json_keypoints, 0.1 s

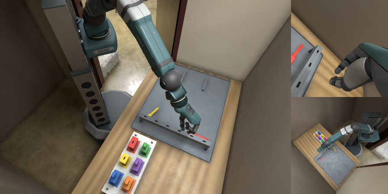R 274 -674 164, -16 -18 -97, 55 -83 6, 3, tips 15 34 125, 16 60 125, 6 44 74. Base. Camera 6 -902 828, 20 55 -81, 94 -35 0
{"arm": {"points": [293.7, -653.1, 280.0, 267.4, -664.8, 162.9, 280.4, -684.2, 164.2], "thumb": [15.0, 33.5, 124.6], "index": [15.9, 59.9, 125.1], "middle": [6.2, 43.9, 74.0]}, "base": [0.0, 0.0, 0.000]}

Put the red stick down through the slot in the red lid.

{"arm": {"points": [355.8, -624.2, 222.2, 322.3, -654.1, 110.3, 339.8, -670.3, 112.0], "thumb": [14.8, 33.2, 124.8], "index": [15.4, 59.9, 125.7], "middle": [6.1, 43.8, 73.8]}}
